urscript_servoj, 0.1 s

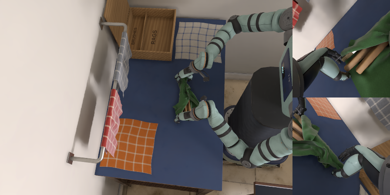R joints 47 33 -48 105 51 -94 81, 514 -83 45, 0 0 -100, 98 18 0, 39, tips 13 14 105, 18 65 105, 4 65 105. L joints 29 18 -30 106 33 -108 83, 500 128 16, 0 0 -100, -99 -17 0, 41, tips 13 -13 104, 18 -67 105, 4 -66 105. Torso joints 235. Base. Camera 519 560 1364, 13 -37 -92, -99 -12 -9
servoj([0.8189, 0.5843, -0.8360, 1.8297, 0.8935, -1.6471, 1.4209]) # right
rq_move(133) # right
set_thumb([0.013, 0.014, 0.105]) # right
set_index([0.018, 0.065, 0.105]) # right
set_middle([0.004, 0.065, 0.105]) # right
servoj([0.5072, 0.3215, -0.5210, 1.8498, 0.5801, -1.8798, 1.4524]) # left
rq_move(125) # left
set_thumb([0.013, -0.013, 0.104]) # left
set_index([0.018, -0.067, 0.105]) # left
set_middle([0.004, -0.066, 0.105]) # left
set_torso([0.235])
set_base([0.000, 0.000, 0.0000])

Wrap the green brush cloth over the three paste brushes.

rq_move(140) # right
set_thumb([0.013, 0.017, 0.105]) # right
set_index([0.018, 0.062, 0.105]) # right
set_middle([0.004, 0.063, 0.105]) # right
rq_move(132) # left
set_thumb([0.013, -0.015, 0.104]) # left
set_index([0.018, -0.064, 0.105]) # left
set_middle([0.004, -0.063, 0.105]) # left
set_base([0.000, 0.000, -0.0001])
